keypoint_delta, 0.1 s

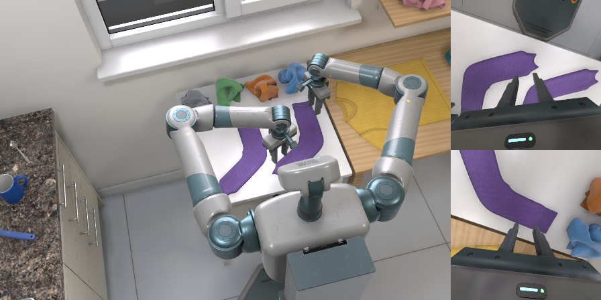R 228 1694 1226, 0 100 -1, -43 1 90, 39. L 73 1681 994, 0 100 0, -78 0 -62, 40. Base. Camera 2536, -7 85 52, 100 8 0

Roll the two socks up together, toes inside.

R472517529489501497509500505 L512527484501500498497500503 B500500500
